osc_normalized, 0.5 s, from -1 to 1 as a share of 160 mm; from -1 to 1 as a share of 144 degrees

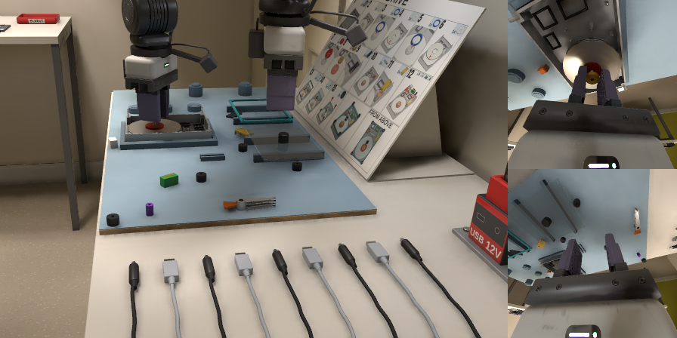R 175 -108 136, 0 0 -100, 0 -100 0, 41. L -41 45 56, 0 0 -100, -29 -96 0, 21. Base. Camera 144 -859 347, 0 92 -40, 100 2 3

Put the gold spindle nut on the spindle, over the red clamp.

[0.000, 0.000, 0.000, 0.000, 0.000, 0.000, 0.14, -0.002, 0.000, -0.033, 0.000, 0.000, 0.000, 1.00, 0.000, 0.000, 0.000]
